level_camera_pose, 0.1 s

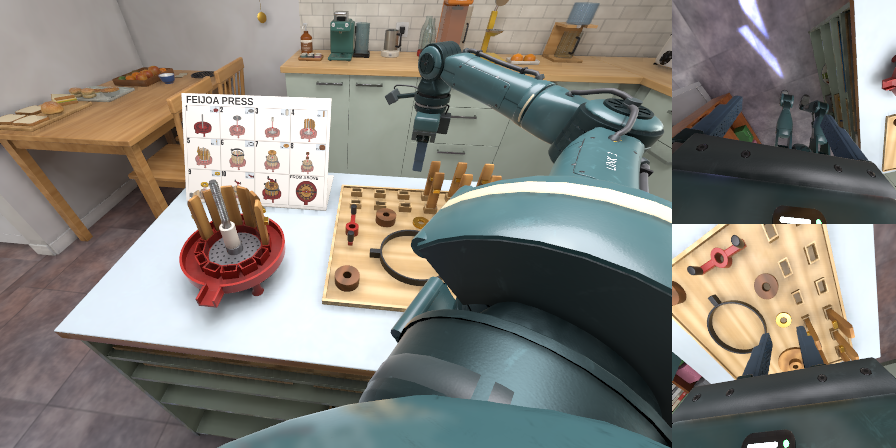R 195 330 603, 1 100 -1, 32 0 95, 35. L -438 170 -9, 0 100 0, 65 0 76, 110. Base. Head -50 41. Camera 512, 0 66 75, 100 0 0
R549582401501600499532500595035 L390543248500600500565500576110 B500500500 E500500

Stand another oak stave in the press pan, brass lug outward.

R560585406501600500518500598036 E501500
